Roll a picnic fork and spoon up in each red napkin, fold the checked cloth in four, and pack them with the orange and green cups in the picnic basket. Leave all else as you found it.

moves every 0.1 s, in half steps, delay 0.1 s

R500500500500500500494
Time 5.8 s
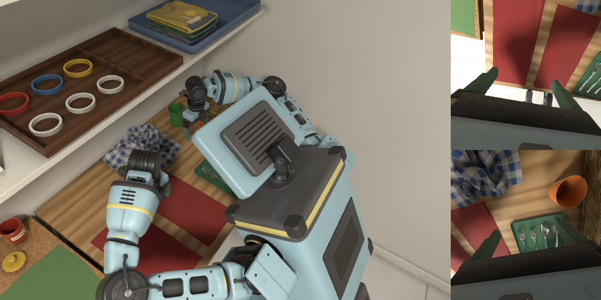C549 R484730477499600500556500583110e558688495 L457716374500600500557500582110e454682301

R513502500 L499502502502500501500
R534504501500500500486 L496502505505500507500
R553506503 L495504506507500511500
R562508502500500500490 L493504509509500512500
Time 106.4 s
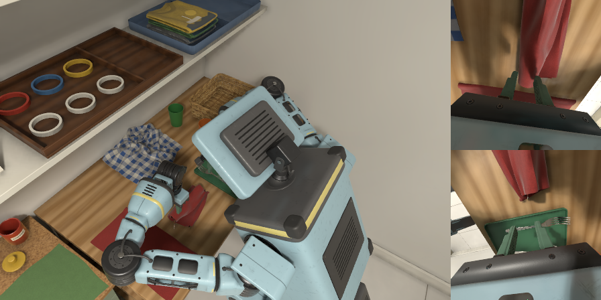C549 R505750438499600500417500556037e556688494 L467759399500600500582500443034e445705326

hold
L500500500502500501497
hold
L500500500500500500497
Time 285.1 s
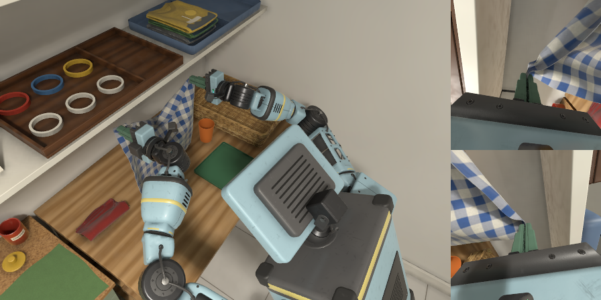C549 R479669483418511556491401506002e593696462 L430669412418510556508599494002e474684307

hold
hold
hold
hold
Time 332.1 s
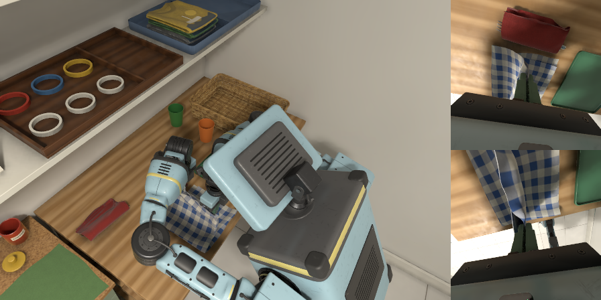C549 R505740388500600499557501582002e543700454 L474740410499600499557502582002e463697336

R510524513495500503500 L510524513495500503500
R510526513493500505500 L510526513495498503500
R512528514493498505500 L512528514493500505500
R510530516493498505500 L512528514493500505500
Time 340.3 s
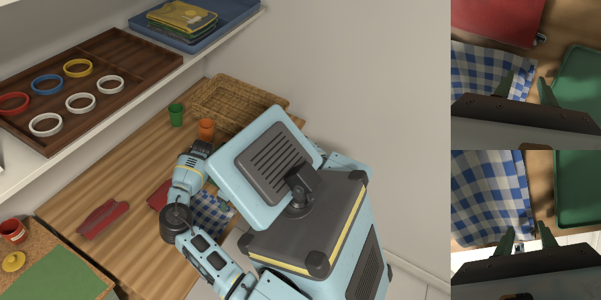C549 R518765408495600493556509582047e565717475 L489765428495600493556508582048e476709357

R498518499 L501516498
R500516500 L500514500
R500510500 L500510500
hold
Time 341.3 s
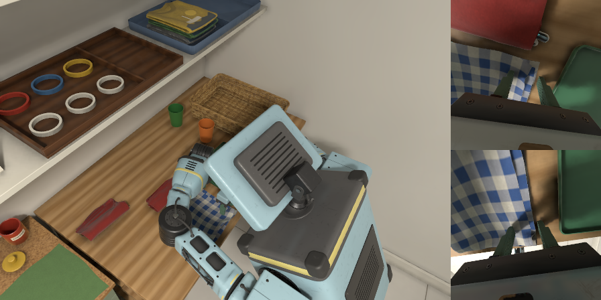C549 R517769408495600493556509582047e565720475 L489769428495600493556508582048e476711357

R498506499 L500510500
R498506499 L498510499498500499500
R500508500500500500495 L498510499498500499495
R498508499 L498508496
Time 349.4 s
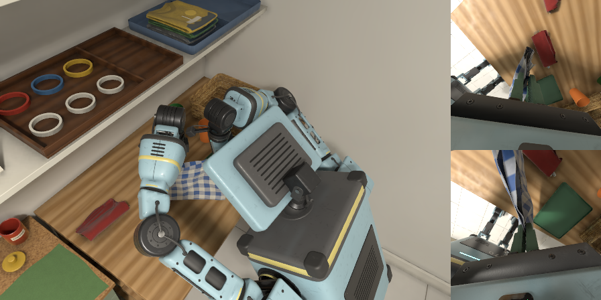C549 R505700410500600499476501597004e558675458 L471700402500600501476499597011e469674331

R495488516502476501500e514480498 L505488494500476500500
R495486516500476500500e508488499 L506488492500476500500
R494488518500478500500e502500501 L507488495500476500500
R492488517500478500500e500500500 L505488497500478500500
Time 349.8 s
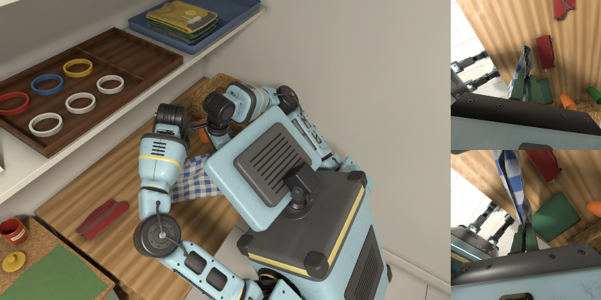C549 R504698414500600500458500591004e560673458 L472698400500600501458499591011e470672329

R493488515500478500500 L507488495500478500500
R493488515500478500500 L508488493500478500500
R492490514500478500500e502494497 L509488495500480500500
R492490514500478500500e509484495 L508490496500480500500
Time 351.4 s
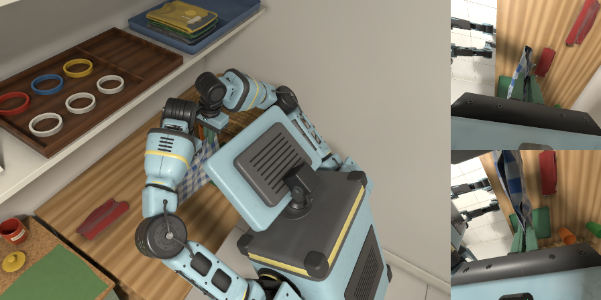C549 R498690425500600500418501557004e558671456 L478690396499600500417499556010e473665326

hold
hold
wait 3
B501498496
B505495485
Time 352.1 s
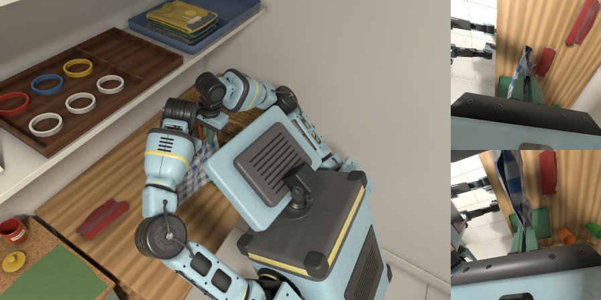C549 R498690425500600500418500557004e558671456 L478690396499600500417499556010e473665326

B510491468
R501502506499500502500 B515487453
B518484443
R500500503 B520482436
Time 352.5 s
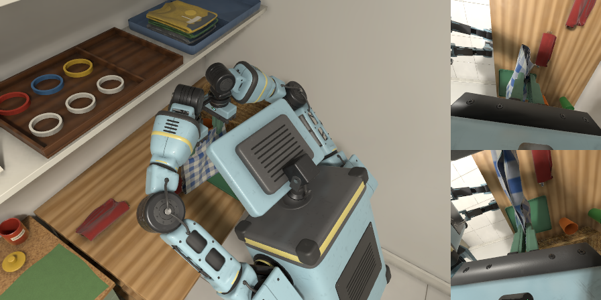C549 R506690441500600500424500565004e567671464 L483690414499600500424499565010e471665341

B520481434
B520482435
B518484443
B514487454
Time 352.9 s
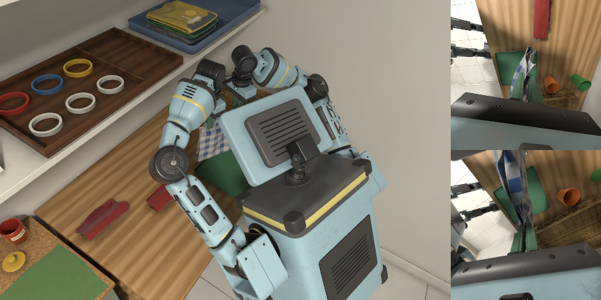C549 R525690467500600500439500579004e590671478 L498690446499600500438499579010e472665377

B509491468
B504496485
hold
R498498496501502498500
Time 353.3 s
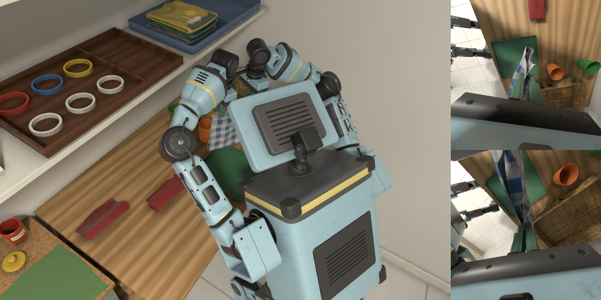C549 R535690477499600499445500584004e603671483 L506690458499600500445499584010e475665395

R498500499
hold
hold
hold
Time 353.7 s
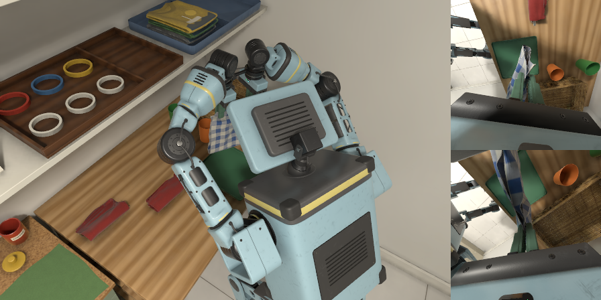C549 R535690476500600500446500584004e602671482 L506690457499600500445499583010e474665394

L500500500
hold
hold
hold
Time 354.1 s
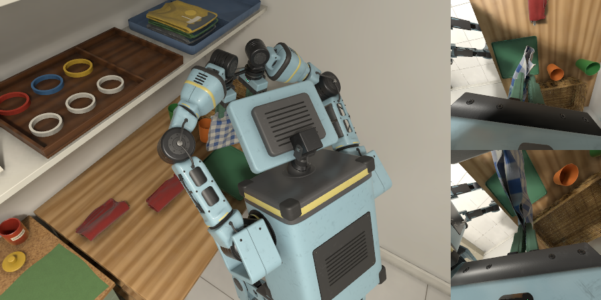C549 R535690476500600500446500584004e603671483 L506690457499600500445499583010e475665394

hold
hold
hold
hold
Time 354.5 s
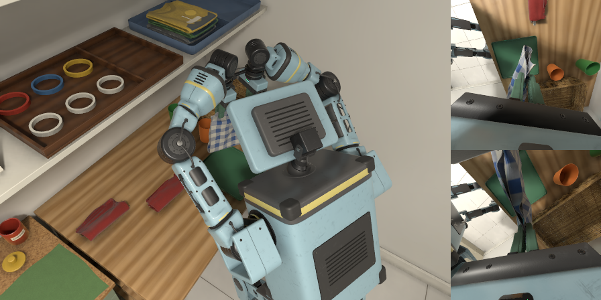C549 R535690476500600500446500584004e603671483 L506690457499600500445499583010e475665394

hold
hold
hold
hold
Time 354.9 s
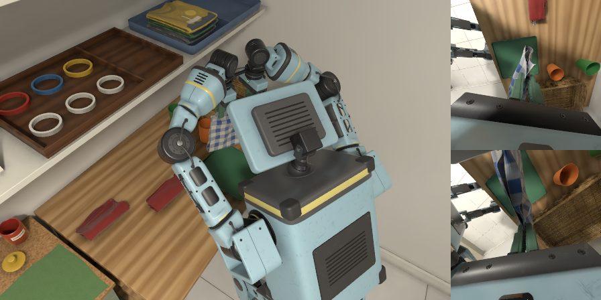C549 R535690476500600500446500584004e603671483 L506690457499600500445499583010e475665394

hold
hold
B502498492
B507494478
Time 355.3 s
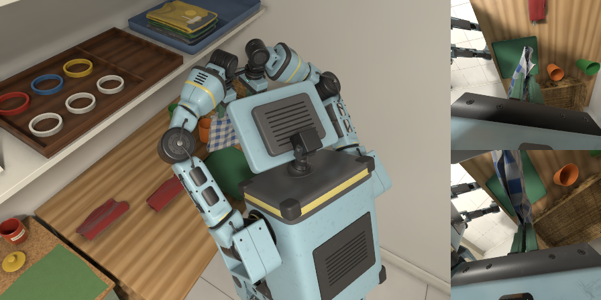C549 R535690476500600500446500584004e603671483 L506690458499600500445499584010e475665394

B512489462
B516485449
B518483439
B519481434
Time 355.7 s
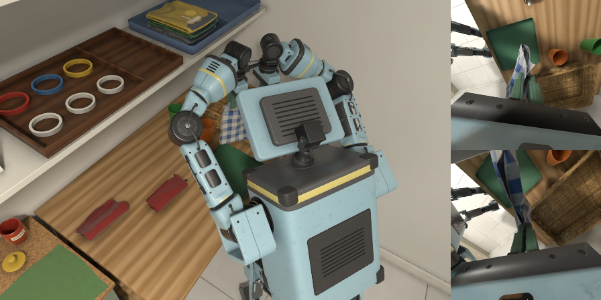C549 R551690490500600500457500590004e616671486 L520690475500600500456499590010e480665412

B520481433
B519482438
B515486448
B512489460
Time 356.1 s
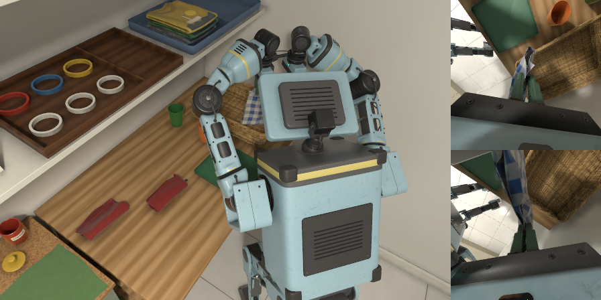C549 R579690506500600500475500597004e643671490 L546690498499600500475500597010e494665444

B507494477
hold
hold
hold
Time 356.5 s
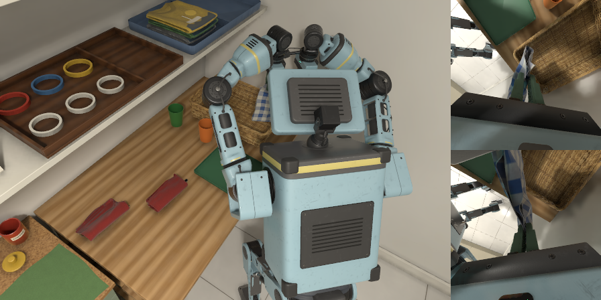C549 R588690510500600500481500598004e654671490 L554690503499600500480499598010e502665456

hold
hold
hold
hold
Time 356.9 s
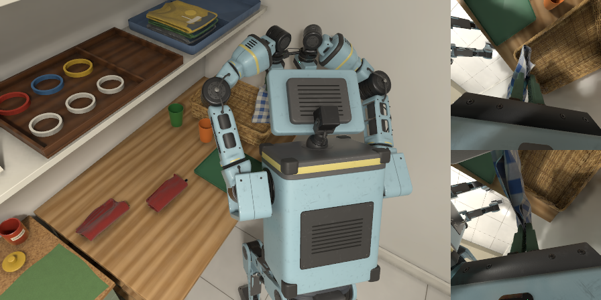C549 R588690509500600500481500598004e653671490 L554690503500600501480499598010e501665456

hold
hold
hold
hold
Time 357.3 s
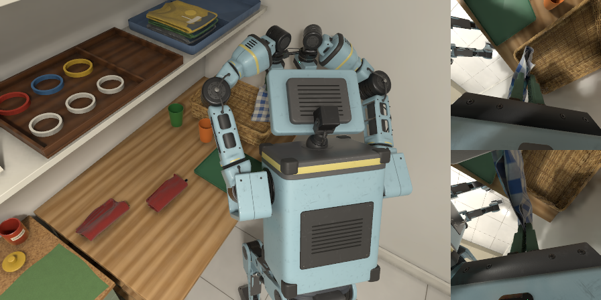C549 R588690509500600500481500598004e653671490 L554690503500600501480499598010e501665456

hold
hold
hold
hold
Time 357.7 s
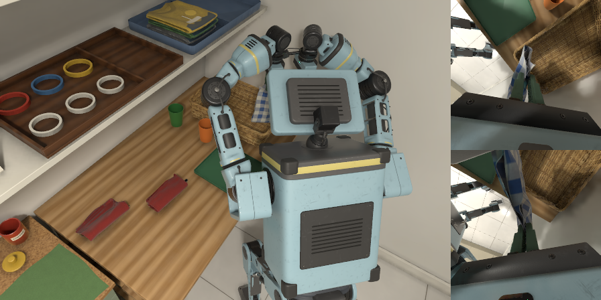C549 R588690509500600500481500598004e653671490 L554690503500600501480499598010e501665456

hold
hold
R493498509504502501500 L493498509504502501500
R486498517509502502500 L485498519507502501500
R481498521510502500500 L482498524510502500500
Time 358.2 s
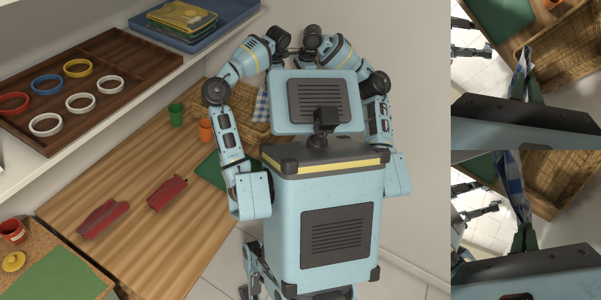C549 R587690510500600501482499598004e653671490 L553690503499600502481498598010e501665456

R480498522512504501500 L480498525512504501500
R480498525512504501500 L479498527512504501500
R479498527513504503500 L479498530513504503500
R479498527513504503500 L480498532513504503500
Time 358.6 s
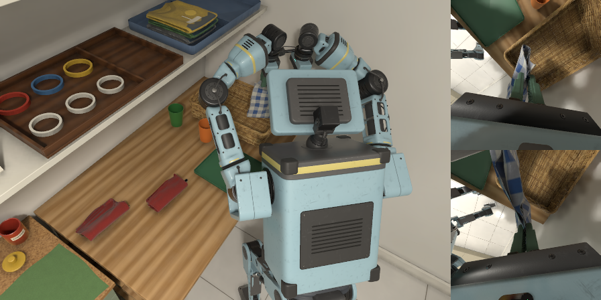C549 R583689515499600509484491598004e649670489 L549689509499600510483490598010e499666455

R481498528515504504500 L479498534513504503500
R479500530516504502500 L479500534514504501500
R479500530516504502500 L480500535516504502500
R478500528516506502500 L479498537516506502500
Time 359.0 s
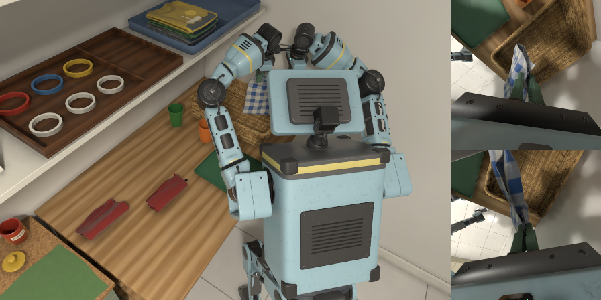C549 R579689521498598520487480597004e645670488 L544689516498598520486480597010e497667455

R479500530517508501500e486492492 L479498540516508502500
R479500530517510501500 L480502542517510501500
R481502531519510502500 L480504542518510499500e484504495
R481506531520510500500 L481504544518510499500e484506495
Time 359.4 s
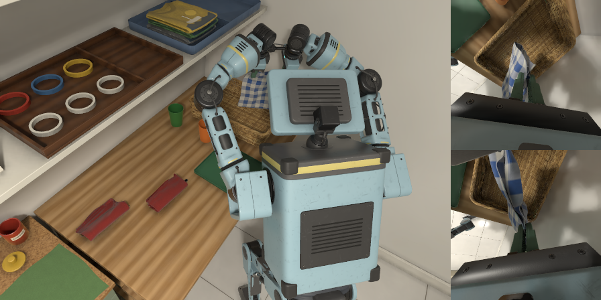C549 R574689528498595532492468595004e641669487 L540689525498595532492468594010e495669455

R482504529518510499500 L482504542519510502500
R485504529519512502500 L486506540519510502500
R492508527519512502500 L492506539517512501500
R498510522514512501500 L499508537516512500500
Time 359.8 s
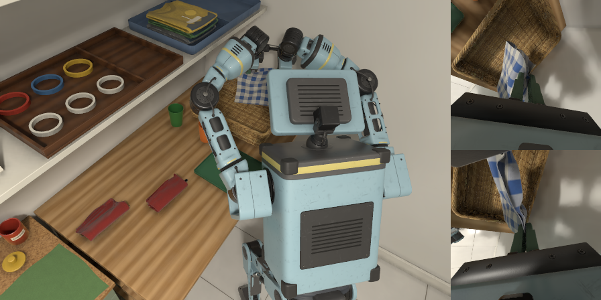C549 R570690535501589545500455589004e638669487 L536690534500589545500455589010e492671455

R502514520513512500500 L503514535513512500500
R505520517510512500500 L505520532508512499500
R508528516506512499500 L507528531507514498500
R509534517504514498500 L511534531506514499500
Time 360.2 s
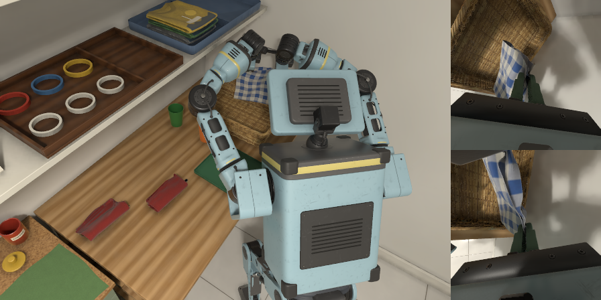C549 R570693539505585553508447584004e638670487 L536693542505585553508447584010e490675457

R510538516506514499500 L511540531506512499500
R510540516506514499500e502510507 L512540530504512498500
R510538516506512499500 L513538528504514498500
R507534513506512499500 L513534528506514499500
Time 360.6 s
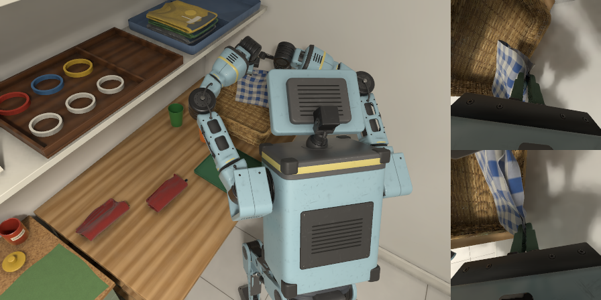C549 R573702543512583555516444581004e638673489 L538701549511583555516444581010e490681460

R507530513503514500500 L512530530506512499500
R505526509501516498500 L513526528503514500500
R505522509500518500500 L513524528500518500500e520512516
R505520509500518500500 L513520525500518500500
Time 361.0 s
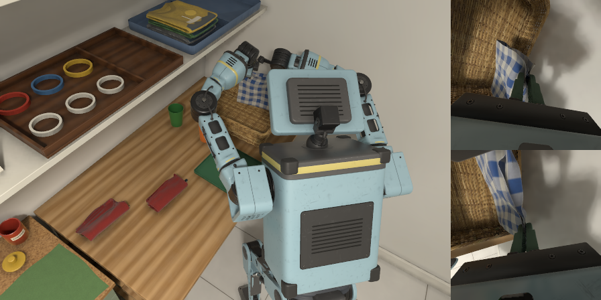C549 R574708546518581556524441577004e636676490 L541708556517581556524441577010e492686463

R505520507500516500500 L513518525500516500500
R505520507500516500500 L512518524499516502500
R504516508499516502500 L513516523499514502500
R502514507499514502500 L510516523500512500500
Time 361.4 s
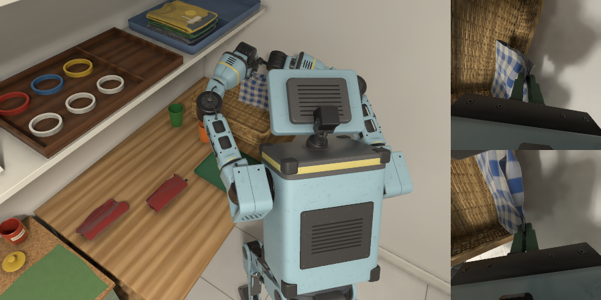C549 R575713547525581553534442574004e633679491 L544713562524581553535442574010e497689467

R503514505500512500500 L510514520500512500500
R503512505500512500500 L511512519500512500500
R502508504500512500500 L509508517500510500500
R500504503 L504504511500506500500
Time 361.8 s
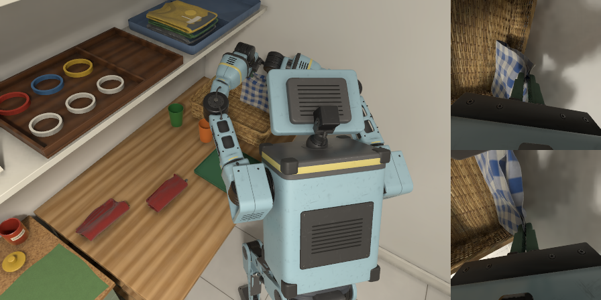C549 R576716549529582549542443570004e630681491 L546716566529582550542442570010e504692470

hold
R500500500 L500500500
hold
hold
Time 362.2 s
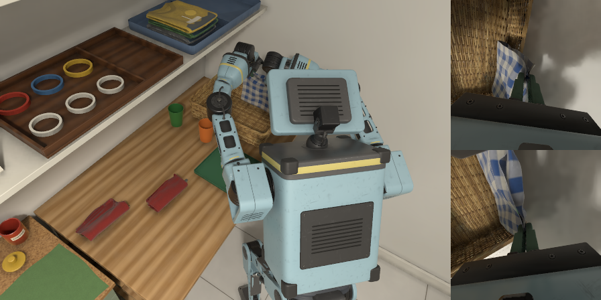C549 R576716549531582549543442569004e629682491 L547716568531582549544442569010e506693471

hold
hold
L498498499
hold
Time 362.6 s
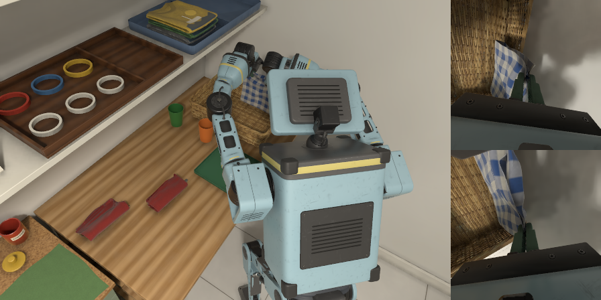C549 R576717549531582549543442569004e629682491 L547717568531582549543442569010e506693471

hold
hold
hold
hold
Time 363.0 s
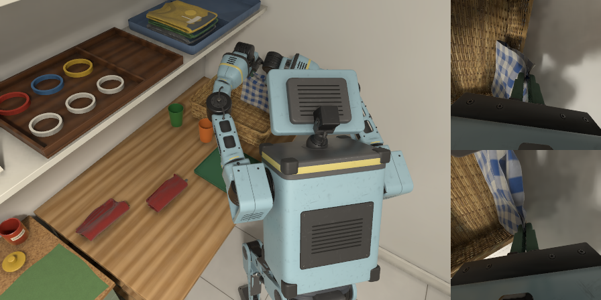C549 R576717549531582549543442569004e629682491 L547716568531582549543442569010e506693471

hold
R505502509503500500500 L505504509
R512506517504500498500 L512506517502500497500
R515510520504500498500 L515508520505500497500
